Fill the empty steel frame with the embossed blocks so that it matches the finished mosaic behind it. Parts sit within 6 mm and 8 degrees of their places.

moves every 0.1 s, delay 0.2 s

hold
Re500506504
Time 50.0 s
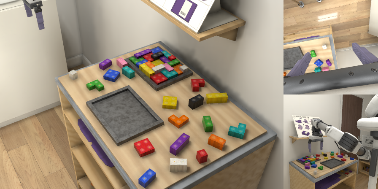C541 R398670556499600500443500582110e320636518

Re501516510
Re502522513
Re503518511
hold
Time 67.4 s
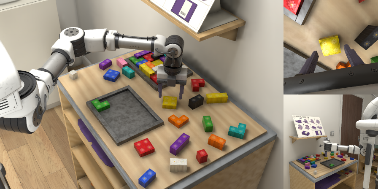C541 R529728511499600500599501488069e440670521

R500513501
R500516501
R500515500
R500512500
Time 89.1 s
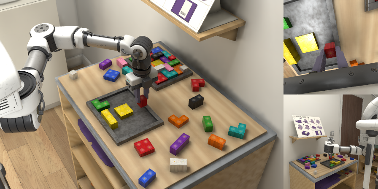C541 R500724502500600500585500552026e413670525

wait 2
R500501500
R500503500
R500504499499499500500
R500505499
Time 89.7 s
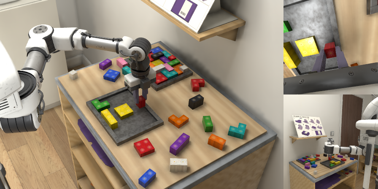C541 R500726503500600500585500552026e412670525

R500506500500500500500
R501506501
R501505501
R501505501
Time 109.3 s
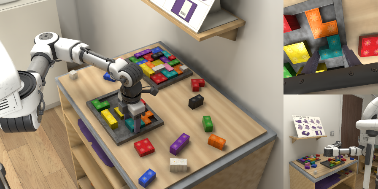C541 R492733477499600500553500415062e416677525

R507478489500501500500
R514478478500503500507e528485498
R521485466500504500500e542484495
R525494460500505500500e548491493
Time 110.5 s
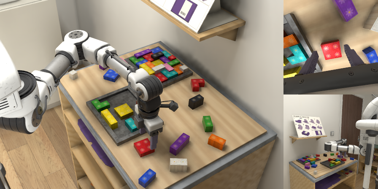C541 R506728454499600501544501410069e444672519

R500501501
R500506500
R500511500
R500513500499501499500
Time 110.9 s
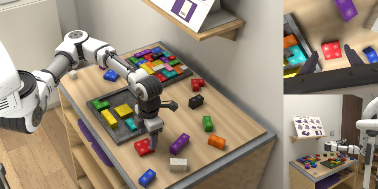C541 R506729454499600501544501410069e444673519

R500513500
R500510500500500500500
R500507500
R500504500
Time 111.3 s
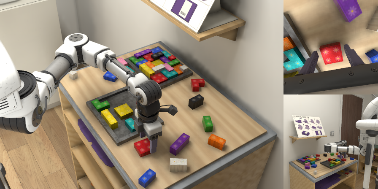C541 R506734454500600500544500410069e444676520

hold
hold
R500500500500500500474
hold
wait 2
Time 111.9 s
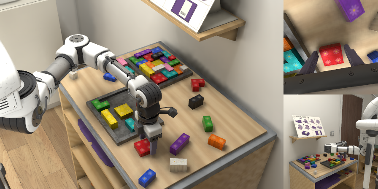C541 R506735454500600500544500410069e444677520

hold
hold
hold
hold
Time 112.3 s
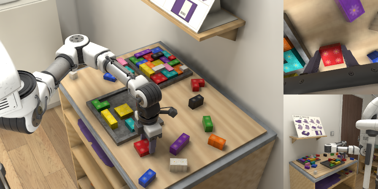C541 R506735454500600500544500410054e444677520

R498491502
R495482504
R489473510500498500500e485483504
R482469516500497500500e474481507
R473472525500496500500e460487509
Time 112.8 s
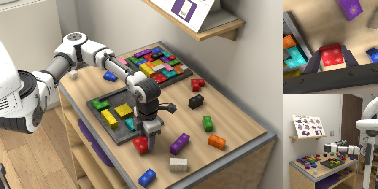C541 R504728456500600500545500411054e440673521

R467481531500495500500e450495509
R467494530500495501500e450501507
R472503526500496501500e458504503
R481510518e471507501
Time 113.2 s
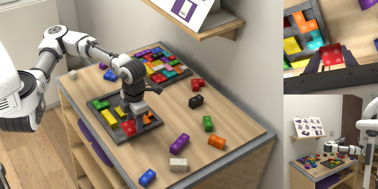C541 R491720468500600500551500414054e421670524

R490511510500499500500e483505500
R496508504e492503500
Re498502500
hold
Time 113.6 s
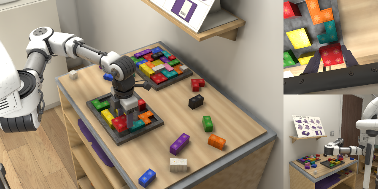C541 R486724473500600500552500415054e412672525

hold
hold
R500501500
R500503500500499500500
R500505500
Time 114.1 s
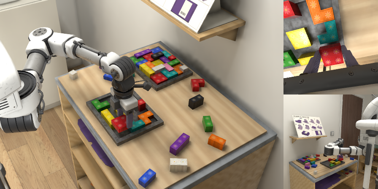C541 R486724473500600500552500415054e412673525

R500505500
R499504500
R499503500
R499503499
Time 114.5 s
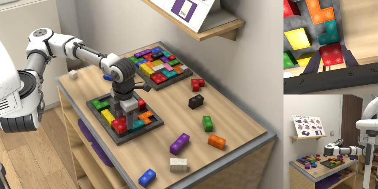C541 R486726473500600500553500415054e412674525

R500504500
R500505500
R500506501
R500506501
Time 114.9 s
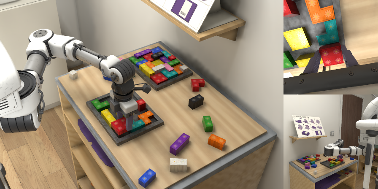C541 R486727473500600500553500415054e412675525

R501506501
R501505501
R500504501
R500505500
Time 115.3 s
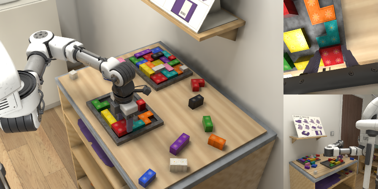C541 R486730473500600500553500415054e412676525

R500506499
R500506499
R500504499
R500503500
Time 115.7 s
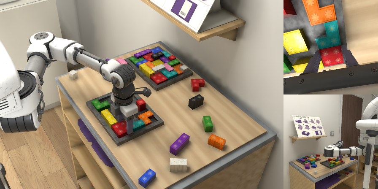C541 R486732473500600500553500415054e412678525

R500502500
hold
hold
R500500500500500500510
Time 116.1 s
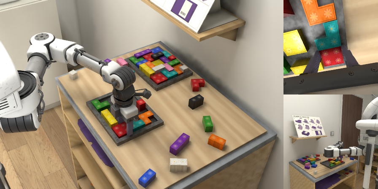C541 R486733473500600500553500415054e412678525

R500500500500500500508
hold
hold
hold
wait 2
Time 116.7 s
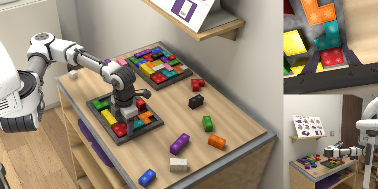C541 R486733473500600500553500415062e412678525

hold
R500492500
R502483500
R510476498500499500500
R521475496500497500507e523483500
R536482493500495500500e538483498
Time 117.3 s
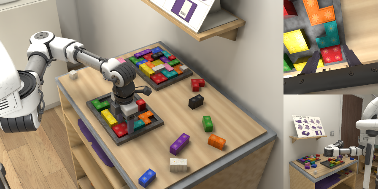C541 R487727473500600500554500416062e414675525

R547490491500493500500
R552496490500492500500
R553499490500492500500
R554500490500492500500
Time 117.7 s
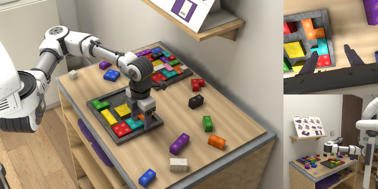C541 R505722470500600500561500421069e433670523

R554501490500492500500e548497483
R554501490500492499500e546495480
R554500490501492499500
R554500490501492499500
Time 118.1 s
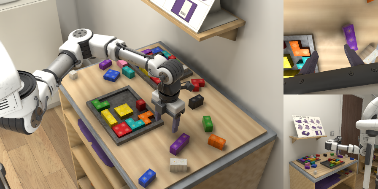C541 R528722465499600500570500429069e454669515

R554501491500492499500
R552502491500493499500e540498470
R550503491500493500500
R544505492500494499500
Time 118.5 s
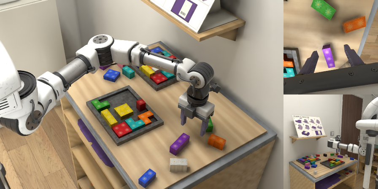C541 R551722461499600500578501437069e472669503

R535509494501495499500
R523511497501496499500
R514512499
R506508500
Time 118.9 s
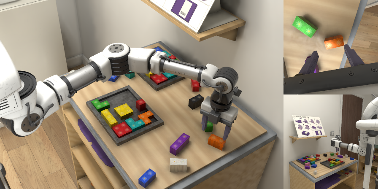C541 R566725457499600500582501443069e483670492

hold
hold
R500505501
R500510501
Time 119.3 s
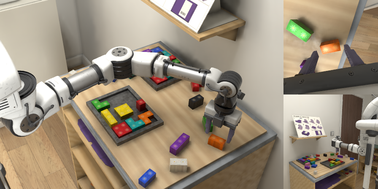C541 R567727457500600500582500443069e484672491

R500513501
R500512500
R500509500
R500506500
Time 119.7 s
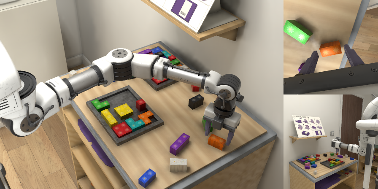C541 R567731458500600500582500443069e484674491

hold
hold
R500500500500499500474
hold
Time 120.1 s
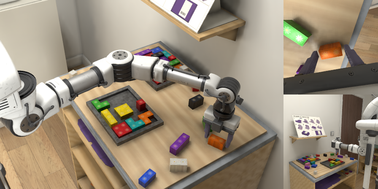C541 R567733458500600500582500443069e484675491

hold
hold
hold
hold
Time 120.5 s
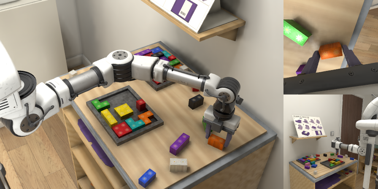C541 R567733458500600500583500444054e484675491

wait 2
R497493501500501500500e497493503
R493485503e493487507
R483477507500502500500e486487515
R473475509500503500500e480489521
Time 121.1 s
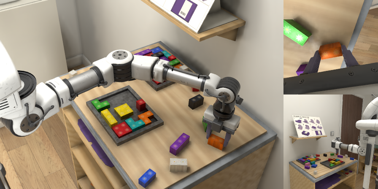C541 R566731458500600500582500443054e482672493

R463474514500505500500e472487527
R456476516500506501500e465489530
R451483518499506501500e460491531
R449492518499507501500
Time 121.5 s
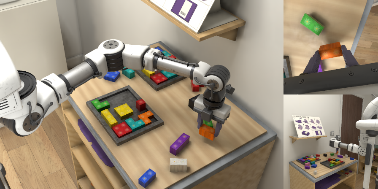C541 R554721463501600501579500439054e471668504

R447498518500507501500
R447499518500507501500
R447499519500507501500e451501522
R447499519500507501500e449500519
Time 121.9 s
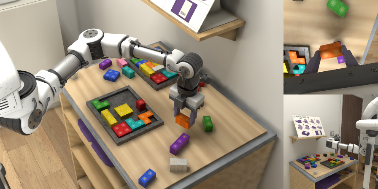C541 R532717470500600500573500432054e452667516

R447499519500507501500e447501516
R448499519499507501500e445504513
R448500519499507501500e442505510
R447500519500507500500
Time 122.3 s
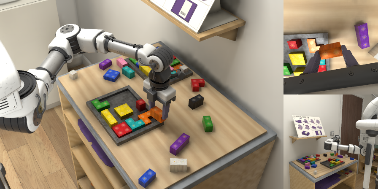C541 R510717478500600500565500424054e429668523

R448500518500507500500
R451501518500506501500
R457504516500505501500e450508495
R466508512500504501500e459507494
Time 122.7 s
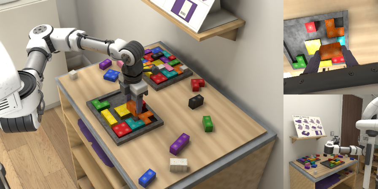C541 R488717486500600500557500418054e405671524

R477512508500503501500e472508495
R487512505e484509497
R495507502500501500500e494504498
Re498502500
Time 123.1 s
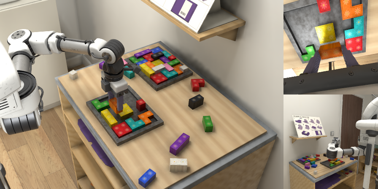C541 R476721491500600500553500415054e392675522

R500500500
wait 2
R501501500
R501503500
R500505500
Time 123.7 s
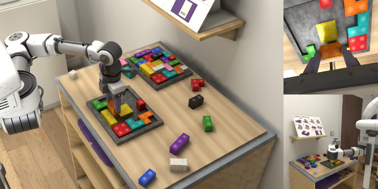C541 R475722491500600500552500415054e391676522

R500505500
R499506500
R499506499
R499506499
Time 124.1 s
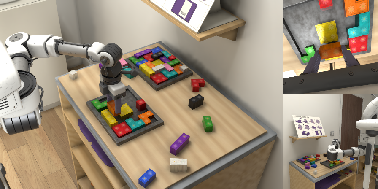C541 R475724491500600500553500415054e391677522

R500505499
R500506500
R500506500
R500506500
